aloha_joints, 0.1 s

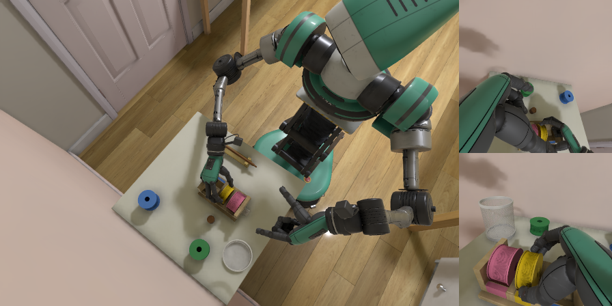R joints 50 41 -40 103 57 -46 44, 597 -64 963, 12 63 -77, 97 11 24, 58, tips 15 10 125, 23 81 125, 6 84 125, -10 42 56, -22 42 51. L joints 82 39 -34 92 -101 79 -97, 593 101 1216, 2 -88 -48, -94 -18 30, 72, tips 15 12 123, 16 -105 124, 6 -44 75, -10 -40 66, -22 -39 60. Torso joints 230. Camera 738 100 1885, -26 -25 -93, -68 73 -1
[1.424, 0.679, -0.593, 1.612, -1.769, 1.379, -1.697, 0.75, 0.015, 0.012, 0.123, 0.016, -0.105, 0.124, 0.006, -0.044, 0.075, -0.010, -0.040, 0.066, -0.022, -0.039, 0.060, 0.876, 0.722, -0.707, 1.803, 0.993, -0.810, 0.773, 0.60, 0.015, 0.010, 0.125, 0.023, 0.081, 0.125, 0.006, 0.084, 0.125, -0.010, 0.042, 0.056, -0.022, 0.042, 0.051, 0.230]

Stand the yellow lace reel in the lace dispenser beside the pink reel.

[1.424, 0.679, -0.593, 1.612, -1.769, 1.379, -1.697, 0.75, 0.015, 0.012, 0.123, 0.016, -0.106, 0.124, 0.006, -0.044, 0.075, -0.010, -0.040, 0.066, -0.022, -0.039, 0.060, 0.877, 0.721, -0.707, 1.801, 0.993, -0.810, 0.772, 0.45, 0.016, 0.026, 0.124, 0.023, 0.074, 0.125, 0.006, 0.076, 0.124, -0.011, 0.043, 0.056, -0.022, 0.042, 0.051, 0.230]
